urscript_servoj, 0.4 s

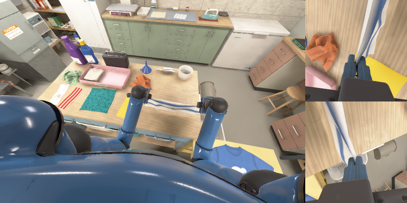R joints 4 4 130 4 -105 -92, 501 -228 185, 47 3 -88, 88 0 47, 2. L joints -12 4 130 -4 -105 -80, 496 141 185, 47 -4 -88, -88 -1 -47, 8. Torso joints 787. Base. Camera 98 14 798, 52 11 -85, 21 -98 0
servoj([0.0635, 0.0626, 2.2643, 0.0660, -1.8365, -1.6133]) # right
rq_move(249) # right
servoj([-0.2105, 0.0624, 2.2629, -0.0659, -1.8327, -1.3965]) # left
rq_move(234) # left
set_torso([0.787])
set_base([0.000, 0.000, 0.0000])

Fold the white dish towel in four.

servoj([0.1152, -0.0215, 2.3511, 0.1458, -1.8671, -1.6357]) # right
rq_move(255) # right
servoj([-0.1822, -0.0347, 2.3628, 0.0197, -1.8426, -1.3993]) # left
rq_move(241) # left
